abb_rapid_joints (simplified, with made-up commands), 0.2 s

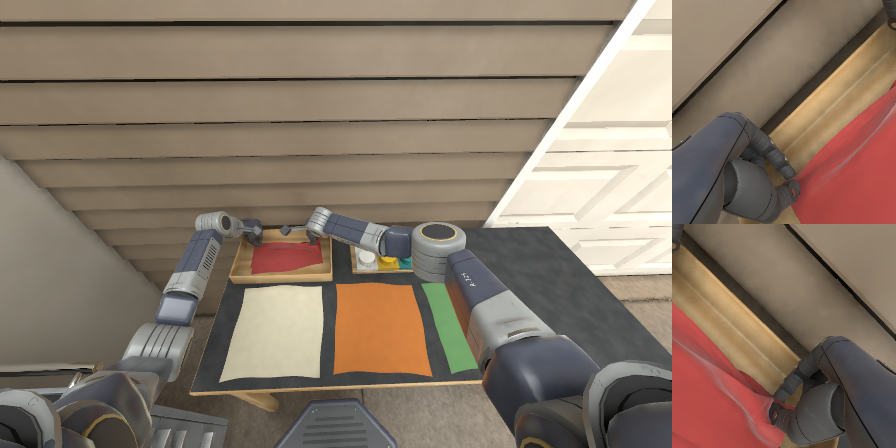R joints -5 70 -96 40 52 -43 53, 652 63 30, -1 3 -100, 98 20 0, 0, tips 16 38 123, 16 54 125, 7 44 65, -10 42 57, -22 41 52. L joints 30 44 -39 56 36 -57 -14, 653 263 31, -1 -4 -100, -98 22 0, 0, tips 16 -37 123, 18 -52 124, 7 -44 64, -10 -42 57, -22 -41 52. Torso joints 610. Base. Camera 116 -2 673, 69 -3 -72, -4 -100 0
T_ROB_R: MoveAbsJ [-5.0,70.2,-95.7,40.0,51.8,-43.0,53.1], v10, fine, tool0;
T_ROB_R: g_MoveTo 0.0;
T_ROB_R: Set_thumb [15.7,37.9,123.2];
T_ROB_R: Set_index [16.5,53.9,124.6];
T_ROB_R: Set_middle [6.6,44.0,64.7];
T_ROB_R: Set_ring [-10.0,41.8,57.1];
T_ROB_R: Set_little [-21.8,40.9,51.6];
T_ROB_L: MoveAbsJ [30.5,44.5,-38.9,56.0,36.4,-57.0,-13.8], v10, fine, tool0;
T_ROB_L: g_MoveTo 0.0;
T_ROB_L: Set_thumb [15.9,-37.0,123.1];
T_ROB_L: Set_index [17.6,-51.9,123.6];
T_ROB_L: Set_middle [6.8,-44.5,64.2];
T_ROB_L: Set_ring [-10.4,-42.1,56.8];
T_ROB_L: Set_little [-22.2,-41.4,51.8];
Set_torso [610.2];
Set_base [0.0,0.0,0.0];

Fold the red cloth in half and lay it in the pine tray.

T_ROB_R: g_MoveTo 12.6;
T_ROB_R: Set_thumb [14.7,26.2,124.7];
T_ROB_R: Set_index [14.6,67.1,125.5];
T_ROB_R: Set_middle [6.6,43.7,71.6];
T_ROB_R: Set_ring [-10.1,40.3,65.4];
T_ROB_R: Set_little [-20.7,39.3,59.2];
T_ROB_L: g_MoveTo 12.7;
T_ROB_L: Set_thumb [14.9,-27.0,124.5];
T_ROB_L: Set_index [14.5,-67.3,125.6];
T_ROB_L: Set_middle [5.8,-44.1,71.2];
T_ROB_L: Set_ring [-10.4,-40.6,62.9];
T_ROB_L: Set_little [-21.1,-39.8,56.4];
Set_base [-0.1,-0.1,0.0];
